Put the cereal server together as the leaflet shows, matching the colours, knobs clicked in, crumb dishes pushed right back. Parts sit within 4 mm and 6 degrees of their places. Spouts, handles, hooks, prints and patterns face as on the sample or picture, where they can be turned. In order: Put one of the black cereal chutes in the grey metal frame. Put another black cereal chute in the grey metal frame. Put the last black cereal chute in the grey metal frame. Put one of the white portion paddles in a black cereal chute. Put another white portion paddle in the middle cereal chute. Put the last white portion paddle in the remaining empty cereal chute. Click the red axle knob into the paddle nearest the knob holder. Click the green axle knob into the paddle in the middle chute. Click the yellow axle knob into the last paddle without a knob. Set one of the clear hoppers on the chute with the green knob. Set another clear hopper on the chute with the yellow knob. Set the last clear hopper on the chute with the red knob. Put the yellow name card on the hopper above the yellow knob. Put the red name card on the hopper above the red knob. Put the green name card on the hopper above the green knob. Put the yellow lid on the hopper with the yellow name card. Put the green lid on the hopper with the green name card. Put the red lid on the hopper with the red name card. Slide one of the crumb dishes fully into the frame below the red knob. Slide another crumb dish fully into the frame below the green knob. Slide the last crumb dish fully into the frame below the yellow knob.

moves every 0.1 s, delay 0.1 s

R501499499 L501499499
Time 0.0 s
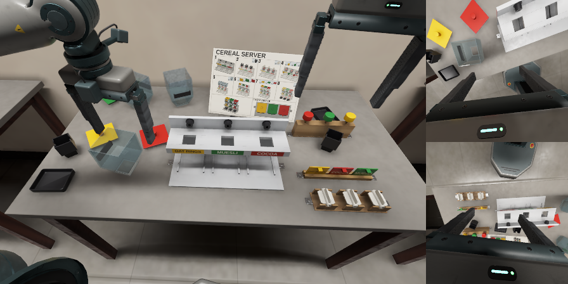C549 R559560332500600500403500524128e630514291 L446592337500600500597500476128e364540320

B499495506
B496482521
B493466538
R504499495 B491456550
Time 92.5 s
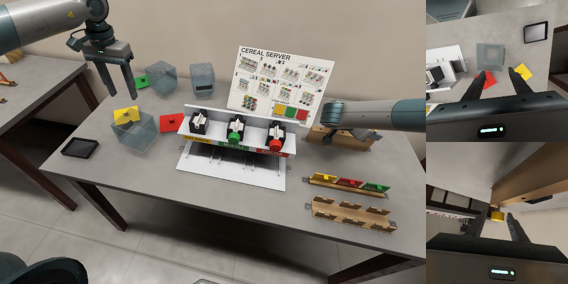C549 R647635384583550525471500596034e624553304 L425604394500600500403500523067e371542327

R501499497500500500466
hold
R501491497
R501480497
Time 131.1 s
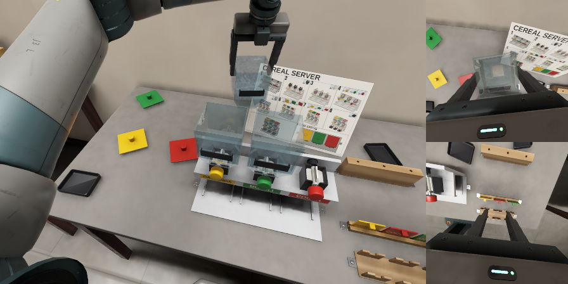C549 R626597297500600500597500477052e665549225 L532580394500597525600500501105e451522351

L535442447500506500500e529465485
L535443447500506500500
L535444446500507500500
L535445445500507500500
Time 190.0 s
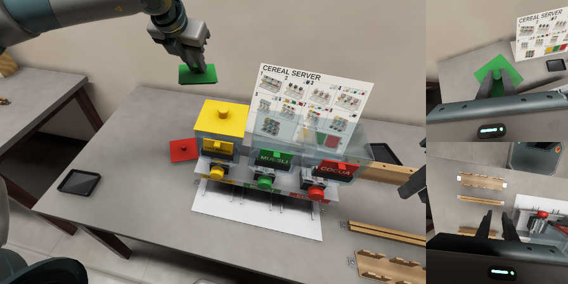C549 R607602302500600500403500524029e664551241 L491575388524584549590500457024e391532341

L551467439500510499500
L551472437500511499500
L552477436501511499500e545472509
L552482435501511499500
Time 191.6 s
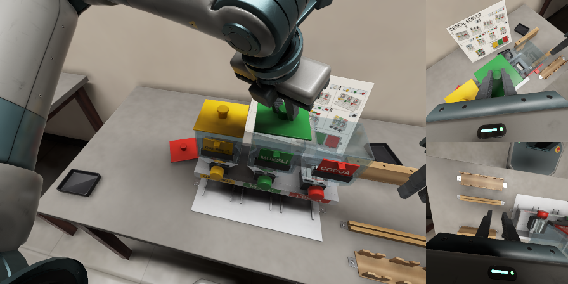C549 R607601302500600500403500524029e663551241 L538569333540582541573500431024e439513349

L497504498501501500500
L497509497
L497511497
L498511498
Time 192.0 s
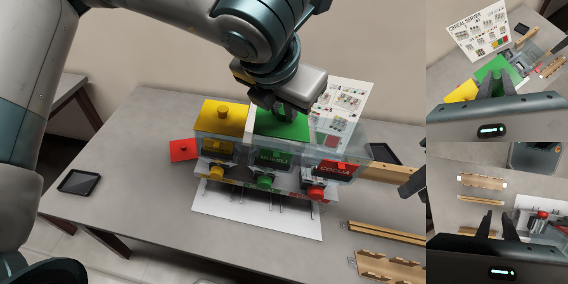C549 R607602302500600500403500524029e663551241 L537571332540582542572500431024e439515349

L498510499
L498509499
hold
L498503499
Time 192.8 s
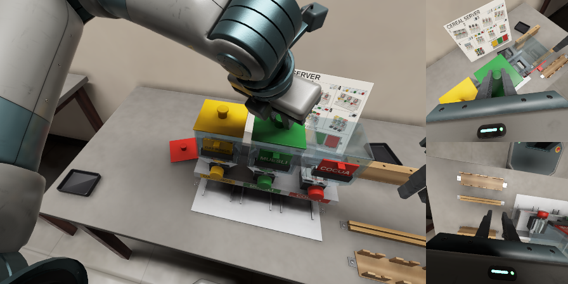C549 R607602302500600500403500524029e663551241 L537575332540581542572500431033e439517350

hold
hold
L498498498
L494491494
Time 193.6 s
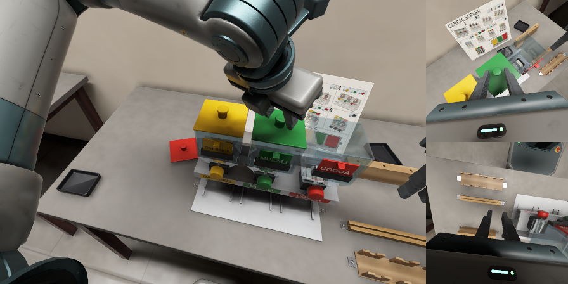C549 R607601302500600500403500524029e664551241 L533569329536585538572500431042e437512349

L487485488476500523500
L492487491473500526500
L497489493473501525500
L499495495479501519500
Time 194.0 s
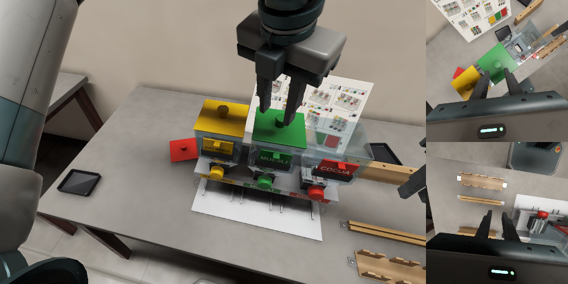C549 R607602302500600500403500524029e664551241 L531565327515597517572501431042e441509347

L500502496485501513500
L499504498492500507500
hold
hold
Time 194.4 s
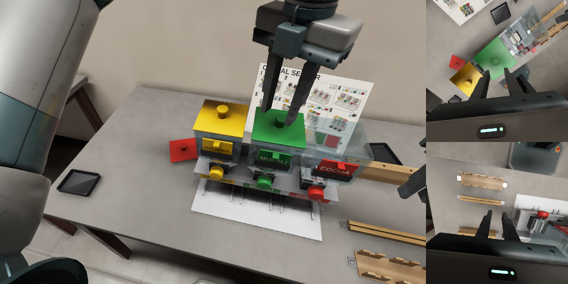C549 R606602302500600500403500524029e663551241 L531566326501600500572499430042e449511348

hold
hold
B499497500
B496488500
B493475500
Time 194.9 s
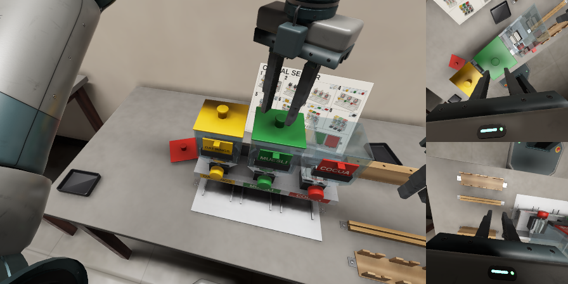C549 R607601302500600500403500524029e665551240 L531566326500600499572499431042e451511347

B489462500
L504499496 B486452500
B483445500
B483442500
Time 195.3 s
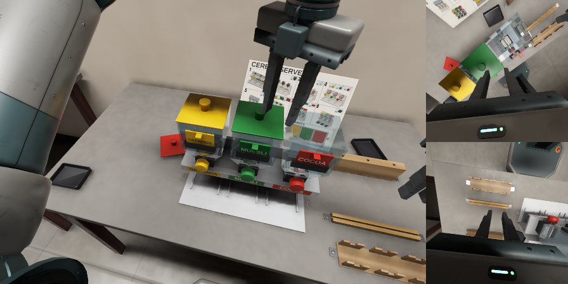C549 R607601302500600500403500524029e667551239 L531566325500600499572499430042e453511346

B483442500
B484445500
B485451500
B487459500
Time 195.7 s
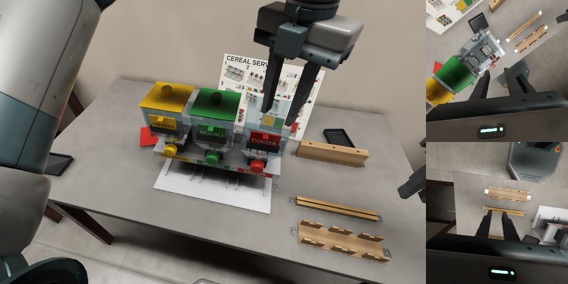C549 R606602302500600500403500524029e663551242 L531566326500600500572500430042e449512348

B491470500
B495482500
hold
hold
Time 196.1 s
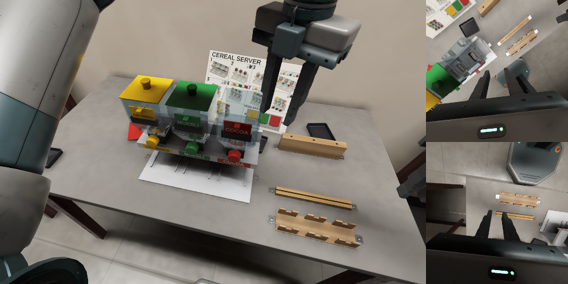C549 R606602302499600500403499524029e662551243 L530566326500600500572500430042e448512349

hold
hold
hold
hold
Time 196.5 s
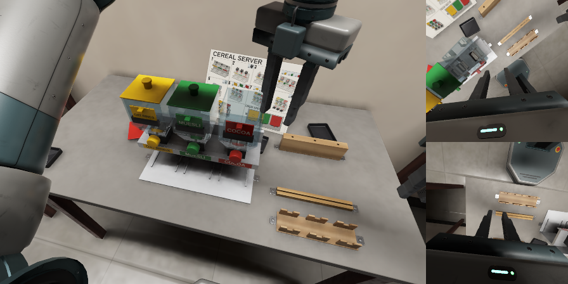C549 R607601302500600500403500524029e664551241 L531566326500600499572499431042e450511348

hold
hold
L491497510500498500500
R499499499 L484494520500496500500
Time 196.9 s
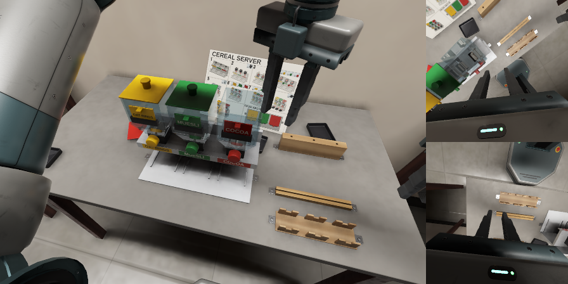C549 R606602302500600500403500524029e663551241 L531566326500600500572500431042e449512348

L473490536500493500500
L464488549500490500500
L457486558500488500500e455500499
L453486562500487500508e452490493
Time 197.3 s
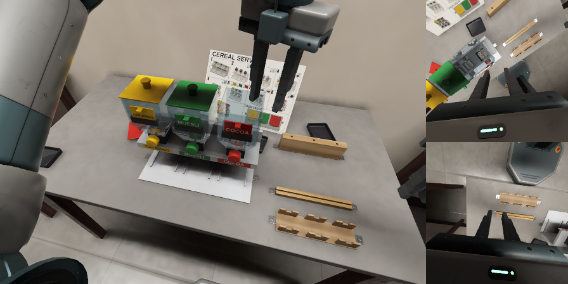C549 R607602302500600500403500524029e663551241 L523563338500600499577500437042e438513349

L451488563501487500500e455491492
L449492563501486500500e458499494
L447499562501486500500e461509497
L444506560501485500500e462514498
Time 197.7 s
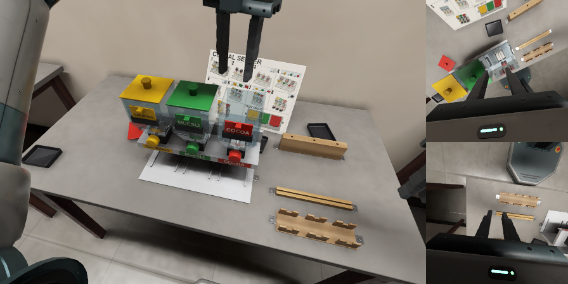C549 R607602302500600500403500524029e664551241 L508560358500600499586499449050e423511347

L442515556501485500500e462518498
L440522551501485500500e462520497
L440531545501485501500
L440538539501485501500
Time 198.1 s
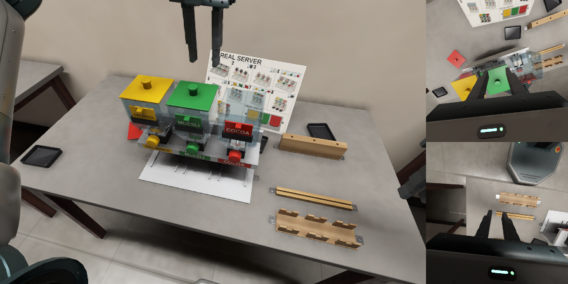C549 R607602302500600500403500524029e664551241 L492563374501600499592499462050e414516346

L441544534501486500500
L442549529500486500500
L443553525500487500500
L444555523500487501500e467530491
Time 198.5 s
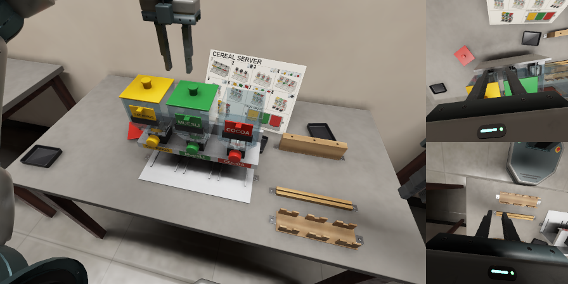C549 R607601302500600500403500524029e664551241 L471579388501600499598499479050e398528343

L444556522501487501500e469528490
L445556522501487500500
L445556521501487500500
L445556521501487500500
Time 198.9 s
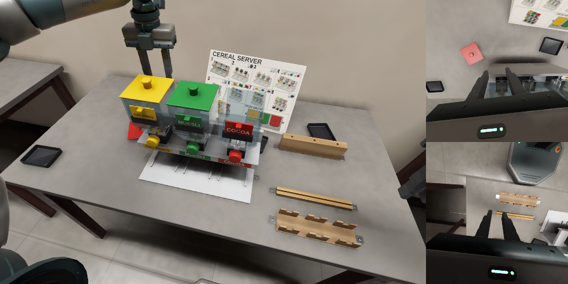C549 R607601302500600500403500524029e664551241 L456595394500600499600500492050e390534340

L445556521500487500500
L445556521500487501500
L448558520501488500500
L452560519501489501500
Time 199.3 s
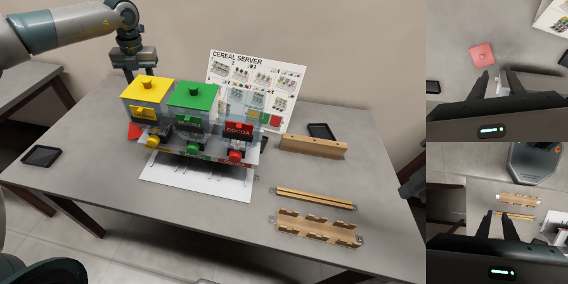C549 R607601302500600500403500524029e664551241 L436616402501600499600500508050e381546336

L461563515501491500500e497526499
L471563511501493501500
L483554506
L491540502
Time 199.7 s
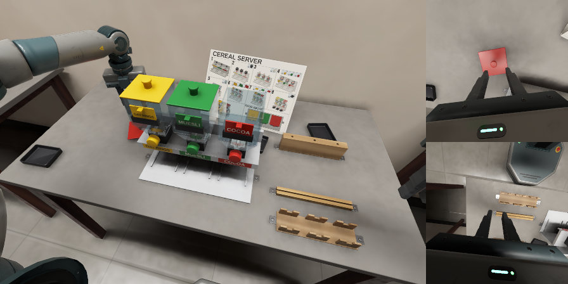C549 R607601302500600500403500524029e664551241 L424636407500600499598500518050e381554336

L497523500501499500500
hold
hold
hold
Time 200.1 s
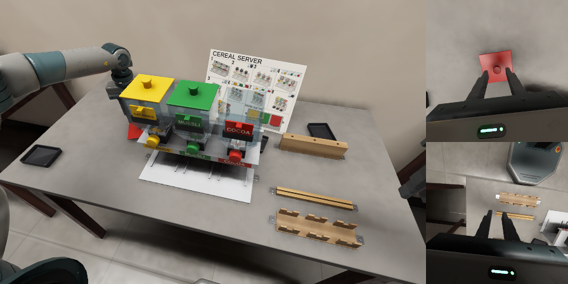C549 R607601302500600500403500524029e664550241 L423644408500600500598500519050e381557336

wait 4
L501498499
hold
hold
L501499499
hold
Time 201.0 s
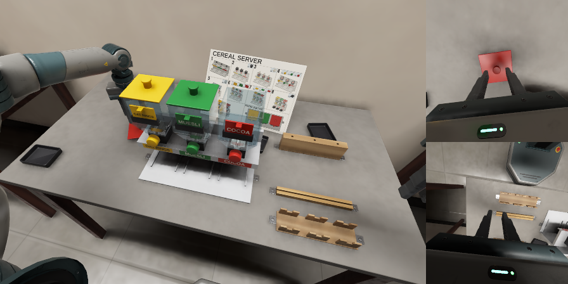C549 R607601302500600500403500524029e664550241 L423644408500600500598500519050e381557336

hold
L499510499
L499520499
L499527499
L499526499
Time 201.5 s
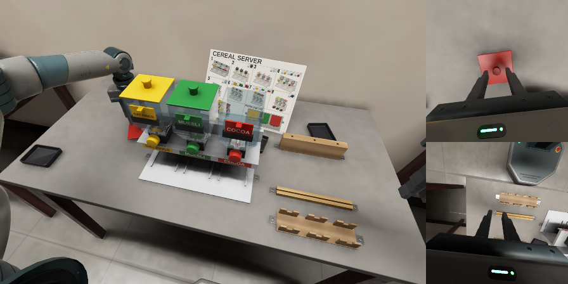C549 R607601302500600500403500524029e664550241 L423649408500600500598500519050e382559336

L500518499
hold
hold
L500500499
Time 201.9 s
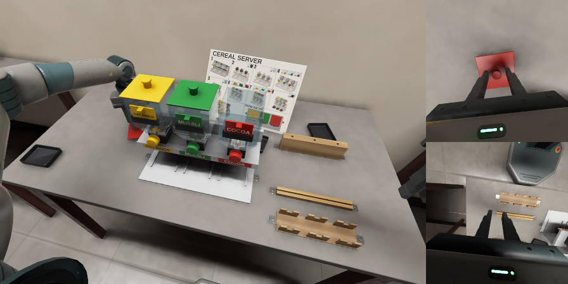C549 R607601302500600500403500524029e664550241 L423653408500600500598500519050e382561336

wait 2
L500499499500500500460
L500499499500500500460
L500499499500500500462
hold
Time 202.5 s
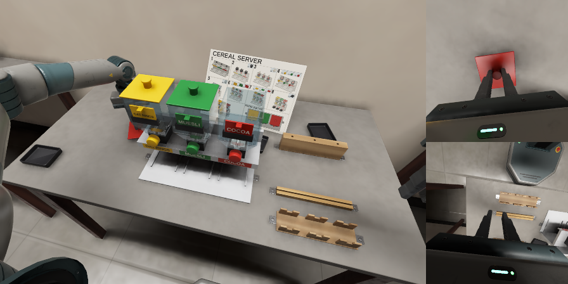C549 R607601302500600500403500524029e664550241 L423654408500600500598500519025e382561337

L500492499
L500480499
L502462499
L506443499500501500500
L514429499500502500500e501468503
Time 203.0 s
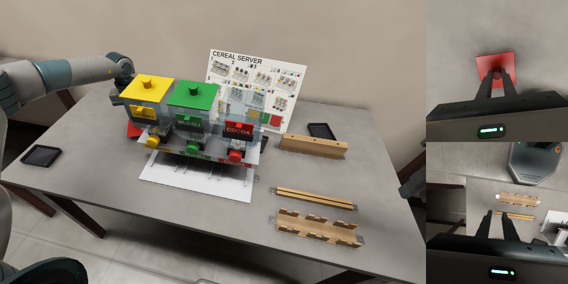C549 R607601302500600500403500524029e664550241 L423647408500600500598500519025e381557336

L522423498500503500500
L532422498500504500500
L542425497500505500500
L550429497499506500500
